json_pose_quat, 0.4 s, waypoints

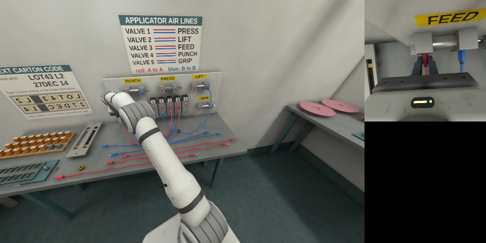R 829 125 102, 44 -15 -89, -31 -95 1, 15. Base. Head -29 37. Camera -3 108 601, 70 -39 -60, -49 -87 0
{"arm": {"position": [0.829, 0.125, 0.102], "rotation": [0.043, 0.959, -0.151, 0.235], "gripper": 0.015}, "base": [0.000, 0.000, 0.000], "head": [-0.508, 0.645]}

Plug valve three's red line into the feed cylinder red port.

{"arm": {"position": [0.827, 0.126, 0.101], "rotation": [0.042, 0.957, -0.150, 0.246], "gripper": 0.000}}
